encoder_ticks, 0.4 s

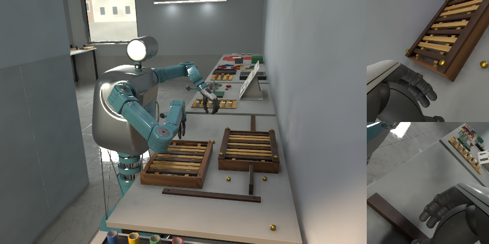R joints 67 32 -74 132 64 -69 2, 317 0 51, 0 0 -100, -1 100 0, 29, tips 15 25 125, 23 69 125, 6 69 125. L joints 104 61 -92 135 60 -69 61, 458 180 137, 0 0 -100, -94 34 0, 25, tips 15 -26 124, 23 -67 125, 6 -67 125. Torso joints 229. Base. Camera 699 -1574 686, -21 92 -33, 98 21 -4
2807,2408,1209,3548,2778,1258,2071,29,15,25,125,23,69,125,6,69,125,3235,2739,1000,3585,2730,1264,2737,25,15,-26,124,23,-67,125,6,-67,125,229,0,0,2048

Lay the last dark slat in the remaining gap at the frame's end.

2764,2396,1176,3510,2725,1294,2047,31,15,24,125,23,70,125,6,70,125,3235,2739,1000,3585,2730,1264,2737,26,15,-26,124,23,-67,125,6,-67,125,229,0,0,2048
